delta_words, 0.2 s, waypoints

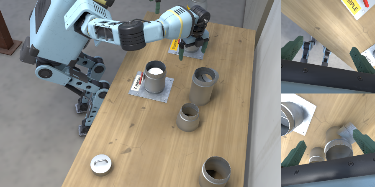R 243 940 1045, 0 100 0, 91 0 41, 110. L 79 924 1415, 0 100 0, 23 0 -97, 110. Base. Camera 1160, 0 76 65, 100 -1 0

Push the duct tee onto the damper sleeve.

R right 33 down 3 near 41 tipnear 1 ccw 3 L right 0 B500500500
